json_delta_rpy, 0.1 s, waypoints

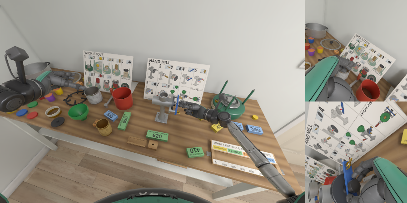R 530 -160 160, 25 97 0, 78 -20 -59, 35, tips 15 22 124, 24 72 125, 6 72 125, -10 40 66, -21 38 59. L 468 302 367, 58 -58 -57, -71 -70 -1, 96, tips 15 12 123, 21 -106 124, 4 -106 125, -13 -107 122, -28 -104 102. Base. Head 0 46. Camera 81 0 648, 70 0 -72, 0 -100 0

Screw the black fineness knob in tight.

{"right": {"position": {"x": 0.8, "y": -0.9, "z": -0.8}, "rotation": {"roll": -8.2, "pitch": -29.6, "yaw": 1.4}, "thumb": {"thumb_x": 0.1, "thumb_y": -0.3, "thumb_z": 0.0}, "index": {"index_x": 0.0, "index_y": 0.2, "index_z": 0.0}, "middle": {"middle_x": 0.2, "middle_y": -0.8, "middle_z": 0.1}, "ring": {"ring_x": 0.2, "ring_y": 0.0, "ring_z": -0.2}, "little": {"little_x": 0.4, "little_y": 0.5, "little_z": 0.4}}, "left": {"position": {"x": -0.2, "y": 0.1, "z": -0.2}, "middle": {"middle_x": 0.0, "middle_y": 0.1, "middle_z": 0.0}}, "base": {"forward": -0.4, "left": 0.1, "turn_left": 0.0}, "head": {"pan": -0.3, "tilt": -0.3}}
